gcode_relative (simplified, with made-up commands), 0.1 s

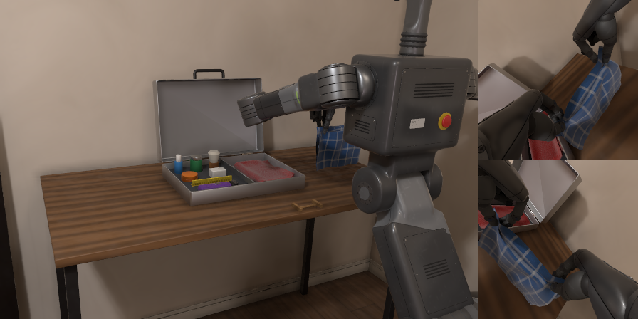R 413 -210 203, 1 0 -100, 90 43 1, 0, tips 14 38 125, 25 49 125, 7 53 126, -10 43 56, -22 42 51. L 372 -34 202, 0 0 -100, -98 20 0, 0, tips 15 -40 125, 23 -54 125, 7 -53 126, -10 -43 56, -22 -42 51. Base. Camera -859 932 560, 85 -43 -30, -44 -90 4

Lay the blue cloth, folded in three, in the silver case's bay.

T1 G91 G1 X0.0 Y0.0 Z0.0 A0.0 B0.0 C0.0 S0.5
M100 (base) -0.6 -1.1 1.6
